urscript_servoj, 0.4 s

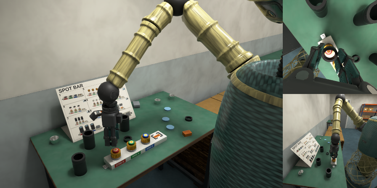R joints 132 9 41 114 -55 -44 46, 619 38 929, 0 -1 -100, 42 -91 1, 43. Torso joints 618. Base. Camera 111 634 1496, 47 -78 -41, -86 -51 0
servoj([2.3059, 0.1552, 0.7129, 1.9906, -0.9590, -0.7731, 0.8033])
rq_move(158)
set_torso([0.618])
set_base([0.000, 0.000, 0.0000])

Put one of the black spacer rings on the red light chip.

servoj([2.2984, 0.1467, 0.7071, 1.9895, -0.9650, -0.7580, 0.8099])
rq_move(171)
set_base([0.000, 0.000, 0.0001])
